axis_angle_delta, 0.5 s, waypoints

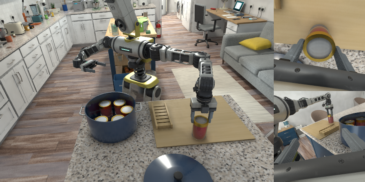R 296 -92 1130, -15 99 0, 99 15 1, 104. L 302 648 1027, 0 0 -100, -57 82 0, 71. Base. Camera 1036 888 1664, -64 -56 -53, -63 78 -7

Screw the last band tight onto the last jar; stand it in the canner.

right position: 0.1 0.1 0.0; rotation: -0.76 0.65 -0.07 0.1
left position: 0.1 -0.1 -0.5; rotation: 0.00 0.00 -1.00 64.0; gripper: 6.1
